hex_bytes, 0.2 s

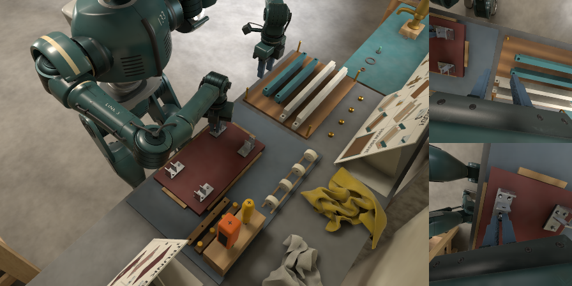R 23 898 715, 0 100 1, 98 0 -20, 8. L 188 768 862, -1 100 -1, 65 2 76, 40. Base. Camera 963, 2 81 59, 100 -2 0

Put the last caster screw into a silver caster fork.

8068008477F38147FFFFF800800800800800800A37800800800
